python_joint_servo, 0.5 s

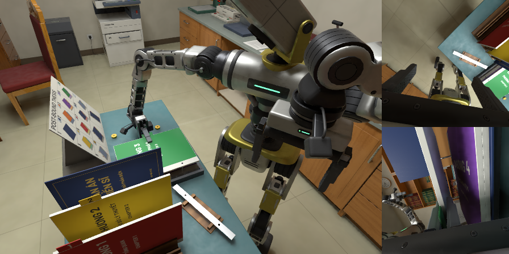R joints -6 83 -73 73 27 90 -75, 209 -404 86, 51 86 -5, -3 -4 -100, 7. L joints 129 35 -98 100 -56 99 -115, 383 128 433, 0 0 -100, 0 -100 0, 110. Torso joints 476. Base. Camera 707 123 755, -65 -41 -64, -54 84 1
right.servo_j([-0.104, 1.445, -1.267, 1.282, 0.474, 1.570, -1.315])
right.gripper.move(0.007)
left.servo_j([2.252, 0.616, -1.718, 1.750, -0.980, 1.722, -2.002])
left.gripper.move(0.110)
torso.move(0.476)
base.move(0.000, 0.000, 0.000)

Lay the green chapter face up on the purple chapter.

right.servo_j([-0.100, 1.432, -1.265, 1.269, 0.467, 1.560, -1.308])
right.gripper.move(0.000)
left.servo_j([2.252, 0.617, -1.718, 1.751, -0.980, 1.722, -2.002])
